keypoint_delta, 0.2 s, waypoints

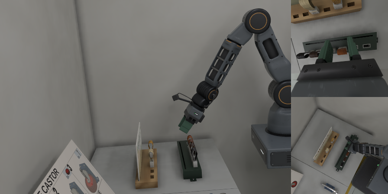R 123 454 1362, -59 81 0, 1 1 100, 39. Camera 602, -2 22 98, 100 10 0

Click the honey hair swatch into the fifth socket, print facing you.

R486500502501499496501501496
